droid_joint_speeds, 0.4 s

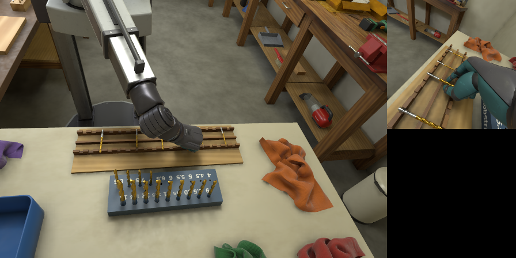R joints -19 72 126 42 -76 -75, 526 306 830, -28 1 -96, 3 100 0, 0, tips 20 37 122, 21 61 123, 6 29 74, -9 26 81, -17 28 71. Torso joints 705. Base. Camera 988 141 1468, -61 24 -75, 19 97 15

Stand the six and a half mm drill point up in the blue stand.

[0.00, -0.01, 0.002, 0.00, 0.01, 0.00, 1.00, 0.000, 0.000, 0.000, 0.000, 0.000, 0.000, 0.000, 0.000, 0.000, 0.000, 0.000, 0.000, 0.000, 0.000, 0.000, 0.000, 0.000, 0.000, 0.000]
